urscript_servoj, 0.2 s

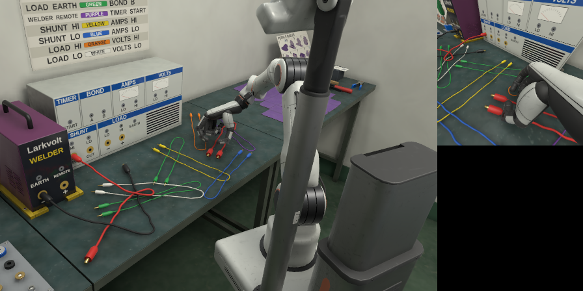R joints 21 30 90 19 90 -103, 597 -15 34, -35 32 -88, 68 73 0, 16, tips 24 40 155, 24 93 157, 9 62 106, -14 57 94, -30 56 85. Torso joints 370. Base. Camera -485 591 717, 75 -44 -49, -47 -88 8
servoj([0.3622, 0.5246, 1.5696, 0.3387, 1.5761, -1.7967])
rq_move(225)
set_thumb([0.024, 0.040, 0.155])
set_index([0.024, 0.093, 0.157])
set_middle([0.009, 0.062, 0.106])
set_ring([-0.014, 0.057, 0.094])
set_little([-0.030, 0.056, 0.085])
set_torso([0.370])
set_base([0.000, 0.000, 0.0000])

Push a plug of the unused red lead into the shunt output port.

servoj([0.3291, 0.5379, 1.5737, 0.3146, 1.6066, -1.8574])
set_middle([0.009, 0.062, 0.105])
set_base([0.000, 0.000, -0.0002])
